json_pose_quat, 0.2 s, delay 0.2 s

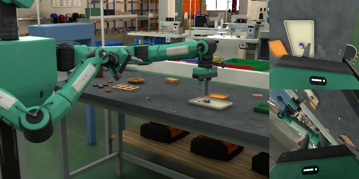R 419 386 200, 17 95 -26, -53 -14 -83, 36. L 633 595 66, 0 -1 -100, -23 -97 1, 26. Camera 1403 -721 458, -65 72 -24, 74 67 -1
{"right": {"position": [0.419, 0.386, 0.200], "rotation": [0.598, -0.746, 0.273, 0.106], "gripper": 0.036}, "left": {"position": [0.633, 0.595, 0.066], "rotation": [0.003, 0.993, -0.118, -0.001], "gripper": 0.026}}

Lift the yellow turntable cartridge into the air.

{"left": {"position": [0.634, 0.593, 0.042], "rotation": [0.005, 0.999, -0.032, -0.002]}}
